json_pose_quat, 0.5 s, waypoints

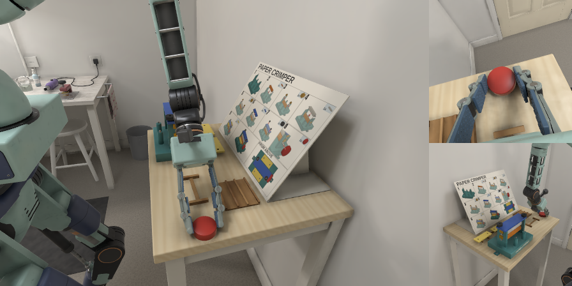R 406 -165 26, 0 -71 -71, -100 0 -1, 50. Base. Camera 329 -490 399, 25 84 -49, 96 -27 2
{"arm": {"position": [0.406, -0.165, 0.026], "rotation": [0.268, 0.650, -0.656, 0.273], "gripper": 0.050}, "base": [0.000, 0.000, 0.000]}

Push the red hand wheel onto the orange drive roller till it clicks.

{"arm": {"position": [0.403, -0.139, 0.066], "rotation": [0.182, 0.682, -0.685, 0.183], "gripper": 0.041}}
